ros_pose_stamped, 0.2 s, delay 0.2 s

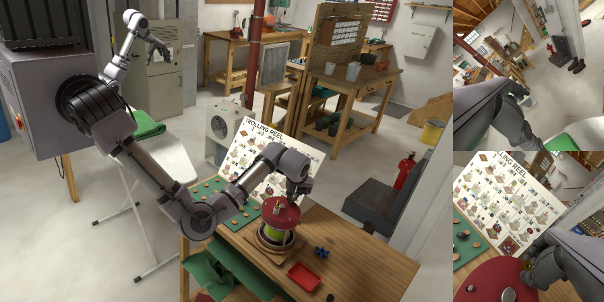R 554 -468 161, -2 0 -100, 97 23 -2, 16, tips 14 32 124, 22 63 125, 5 62 125, -11 40 62, -27 37 56. L 592 424 415, 0 0 -100, -100 0 0, 96, tips 15 12 123, 26 -105 124, 5 -106 125, -16 -106 122, -40 -102 103. Base. Camera -188 -868 805, 61 61 -51, 73 -68 7
right_pose: {position: {x: 0.5541, y: -0.4675, z: 0.1611}, orientation: {x: -0.620, y: -0.784, z: 0.006, w: 0.006}}
right_gripper: {position: 0.0156}
right_thumb: {thumb_x: 0.0140, thumb_y: 0.0318, thumb_z: 0.1241}
right_index: {index_x: 0.0219, index_y: 0.0626, index_z: 0.1251}
right_middle: {middle_x: 0.0050, middle_y: 0.0623, middle_z: 0.1247}
right_ring: {ring_x: -0.0114, ring_y: 0.0398, ring_z: 0.0616}
right_little: {little_x: -0.0271, little_y: 0.0374, little_z: 0.0559}
left_pose: {position: {x: 0.5924, y: 0.4242, z: 0.4153}, orientation: {x: 0.707, y: -0.707, z: 0.000, w: 0.001}}
left_gripper: {position: 0.0960}
left_thumb: {thumb_x: 0.0150, thumb_y: 0.0120, thumb_z: 0.1231}
left_index: {index_x: 0.0259, index_y: -0.1054, index_z: 0.1244}
left_middle: {middle_x: 0.0050, middle_y: -0.1062, middle_z: 0.1253}
left_ring: {ring_x: -0.0161, ring_y: -0.1064, ring_z: 0.1217}
left_little: {little_x: -0.0397, little_y: -0.1020, little_z: 0.1032}
base: {forward: 0.0000, left: 0.0000, turn_left: 0.000}

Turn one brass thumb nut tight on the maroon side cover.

right_pose: {position: {x: 0.5572, y: -0.4667, z: 0.1610}, orientation: {x: -0.903, y: -0.429, z: 0.001, w: 0.000}}
right_gripper: {position: 0.0017}
right_thumb: {thumb_x: 0.0163, thumb_y: 0.0342, thumb_z: 0.1231}
right_index: {index_x: 0.0218, index_y: 0.0616, index_z: 0.1251}
right_middle: {middle_x: 0.0050, middle_y: 0.0610, middle_z: 0.1250}
right_ring: {ring_x: -0.0114, ring_y: 0.0408, ring_z: 0.0591}
right_little: {little_x: -0.0271, little_y: 0.0384, little_z: 0.0531}
left_pose: {position: {x: 0.5927, y: 0.4245, z: 0.4153}, orientation: {x: 0.707, y: -0.707, z: 0.000, w: 0.000}}
left_thumb: {thumb_x: 0.0150, thumb_y: 0.0119, thumb_z: 0.1231}
base: {forward: 0.0001, left: -0.0001, turn_left: 0.000}
